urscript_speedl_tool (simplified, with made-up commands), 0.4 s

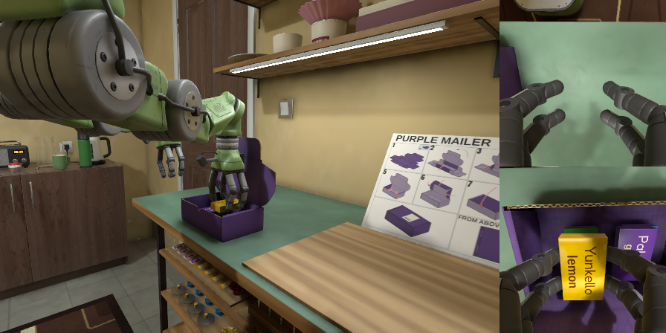R -59 223 754, 0 100 0, -64 0 77, 42, tips 19 -28 146, 18 30 146, -18 29 146, -18 -29 146. L -275 185 983, 13 98 -16, -62 21 76, 42, tips 19 29 146, 18 -29 146, -18 -28 146, -18 29 147. Base. Camera 1136, 0 16 99, 100 -1 0

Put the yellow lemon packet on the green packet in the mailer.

right: speedl(in_tool([0.001, -0.002, 0.078, 0.00, 0.00, 0.00]), a=5)
right: rq_move(199)
right: set_thumb([0.000, 0.000, 0.000])
right: set_index([0.000, 0.000, 0.000])
right: set_middle([0.000, 0.000, 0.000])
right: set_ring([0.000, 0.000, 0.000])
left: speedl(in_tool([0.000, -0.001, 0.000, 0.00, 0.00, 0.00]), a=5)
left: rq_move(171)
left: set_thumb([0.000, 0.000, 0.000])
left: set_index([0.000, 0.000, 0.000])
left: set_middle([0.000, 0.000, 0.000])
left: set_ring([0.000, 0.000, 0.000])
set_base([0.000, 0.000, 0.000])
